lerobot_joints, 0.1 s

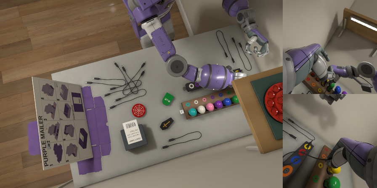R joints 86 7 -71 58 75 -48 -29, 600 98 98, 11 4 -99, 36 93 8, 0, tips 15 35 124, 16 55 126, 7 45 63, -10 43 56. L joints 15 32 -3 122 41 -22 61, 510 163 236, 52 -81 -25, -84 -45 -28, 10, tips 18 -29 106, 17 -65 108, 7 -44 74, -10 -40 66. Torso joints 467. Base. Camera 522 -535 1181, -19 14 -97, 58 81 1
{"right_j1.pos": 85.9, "right_j2.pos": 7.2, "right_j3.pos": -71.4, "right_j4.pos": 57.6, "right_j5.pos": 75.0, "right_j6.pos": -48.4, "right_j7.pos": -29.3, "right_grip.pos": 0, "right_thumb_x.pos": 15.3, "right_thumb_y.pos": 35.4, "right_thumb_z.pos": 124.4, "right_index_x.pos": 16.2, "right_index_y.pos": 55.0, "right_index_z.pos": 125.9, "right_middle_x.pos": 6.6, "right_middle_y.pos": 45.2, "right_middle_z.pos": 63.5, "right_ring_x.pos": -10.2, "right_ring_y.pos": 42.5, "right_ring_z.pos": 55.8, "left_j1.pos": 15.4, "left_j2.pos": 32.2, "left_j3.pos": -2.6, "left_j4.pos": 122.0, "left_j5.pos": 40.9, "left_j6.pos": -21.6, "left_j7.pos": 61.0, "left_grip.pos": 11, "left_thumb_x.pos": 17.6, "left_thumb_y.pos": -28.9, "left_thumb_z.pos": 106.3, "left_index_x.pos": 17.4, "left_index_y.pos": -64.9, "left_index_z.pos": 108.1, "left_middle_x.pos": 6.7, "left_middle_y.pos": -43.8, "left_middle_z.pos": 73.9, "left_ring_x.pos": -10.0, "left_ring_y.pos": -40.4, "left_ring_z.pos": 66.0, "t1.pos": 467.4, "forward.pos": 0.0, "left.pos": 0.0, "turn_left.pos": 0.0}

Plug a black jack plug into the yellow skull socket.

{"right_j1.pos": 84.1, "right_j2.pos": 5.8, "right_j3.pos": -71.7, "right_j4.pos": 54.1, "right_j5.pos": 73.6, "right_j6.pos": -46.1, "right_j7.pos": -30.2, "right_grip.pos": 0, "right_thumb_x.pos": 17.2, "right_thumb_y.pos": 52.8, "right_thumb_z.pos": 118.4, "right_index_x.pos": 19.8, "right_index_y.pos": 36.0, "right_index_z.pos": 118.1, "right_middle_x.pos": 6.6, "right_middle_y.pos": 45.2, "right_middle_z.pos": 63.3, "right_ring_x.pos": -10.2, "right_ring_y.pos": 42.5, "right_ring_z.pos": 55.7, "left_j1.pos": 15.4, "left_j2.pos": 32.2, "left_j3.pos": -2.6, "left_j4.pos": 122.1, "left_j5.pos": 40.9, "left_j6.pos": -21.5, "left_j7.pos": 61.0, "left_grip.pos": 11, "left_thumb_x.pos": 17.6, "left_thumb_y.pos": -28.8, "left_thumb_z.pos": 106.3, "left_index_x.pos": 17.3, "left_index_y.pos": -64.8, "left_index_z.pos": 108.0, "left_middle_x.pos": 6.7, "left_middle_y.pos": -43.9, "left_middle_z.pos": 74.1, "left_ring_x.pos": -10.0, "left_ring_y.pos": -39.8, "left_ring_z.pos": 65.3, "t1.pos": 467.4, "forward.pos": -0.1, "left.pos": -0.1, "turn_left.pos": 0.0}
